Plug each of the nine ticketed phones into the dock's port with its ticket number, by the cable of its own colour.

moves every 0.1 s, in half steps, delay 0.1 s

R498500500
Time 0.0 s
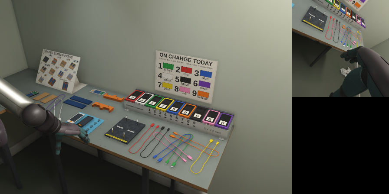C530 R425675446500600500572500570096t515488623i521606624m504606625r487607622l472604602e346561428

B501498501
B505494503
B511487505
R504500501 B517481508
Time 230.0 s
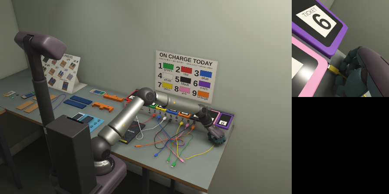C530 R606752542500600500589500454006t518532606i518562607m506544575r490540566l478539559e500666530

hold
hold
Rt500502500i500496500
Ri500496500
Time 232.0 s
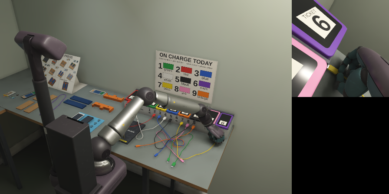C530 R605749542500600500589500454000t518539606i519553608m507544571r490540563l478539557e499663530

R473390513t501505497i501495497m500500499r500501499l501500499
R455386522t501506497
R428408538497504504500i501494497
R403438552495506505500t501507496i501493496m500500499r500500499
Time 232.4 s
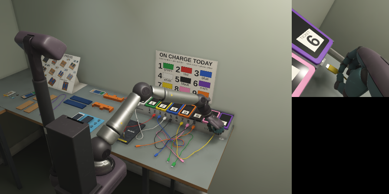C530 R602734544500600500589500454000t518539606i520553608m507544570r490541563l479539556e494656528

R387470561495506505500t501508496l500501499
R378488565495506505500t501509495i501492495
R376496565497506506500
R376498567497508506500t501510494i500491494m500500499r500500499
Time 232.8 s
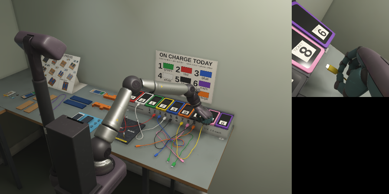C530 R582726555497600498587501451000t518539606i522552608m507544569r490541562l479540555e478648533

R376498567497508506500
R378498567495506505500t501511494i499490494m500500499l500500499
R378498567495506505500
R378500565495506505500t502512493i502488493m500500499r500501499
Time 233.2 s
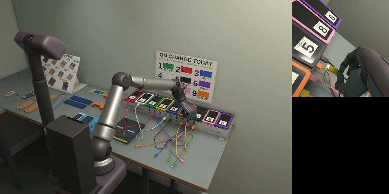C530 R561726567495600496585502448000t517539606i520552608m507544568r490541561l479540555e465646537

R378500565497506506500t502513492i501488492
R378500565497506506500t502514491i502487491m500500499r500501499l500500499
R378498565497506508500
R381500564497506506500t503515490i503486490m500500499r499500499
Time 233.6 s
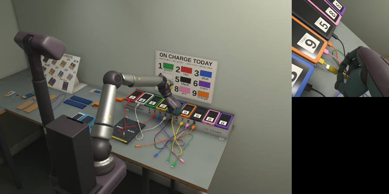C530 R543726577492600494583503445000t517539607i519552608m507544567r490542560l478540554e457646538

R394510556497506506500
R412524547497506504500t503516489i503485489r500500499
R439540534497504504500
R460548521t503518489i503484489m500501499l500501499
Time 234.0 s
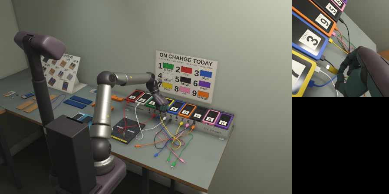C530 R522728588489599493581504441000t517539607i519552608m507544567r490542559l478540554e448649542

R480538509
R491520503t503519487i503483487m500500499r500500499
hold
Rt504520486i504481486m500500499l501500499
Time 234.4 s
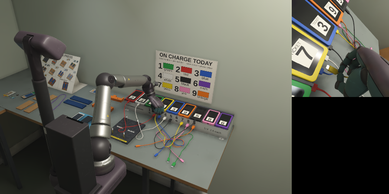C530 R519734591489599492581505441000t517539607i519552608m507545566r490542558l478541553e448651544

hold
Rt504521485i504480485m500500499r500501499
hold
Rt504522483i505480483m500500499
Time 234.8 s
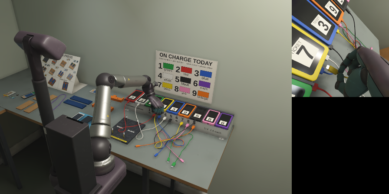C530 R519734591488599492581505441000t517539607i519552609m507544565r490542558l479541552e448651544

R503498496
Rt505524482i505479482r499500499l500501499
R503498496
hold
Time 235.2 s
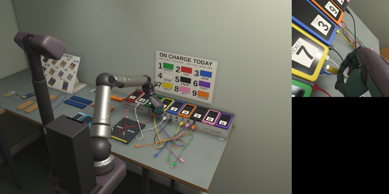C530 R519734590488599492581505441000t517539607i519552609m507544564r490543557l478542551e448651544

hold
R504496503498496498500
R506494509497494495500
R510494514497494495500
R510496514
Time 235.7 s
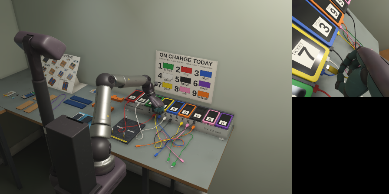C530 R520734592490599491582502443000t517539607i519552609m507544564r490543556l478542551e448653544

R510498512
R506498509
R505498505
hold
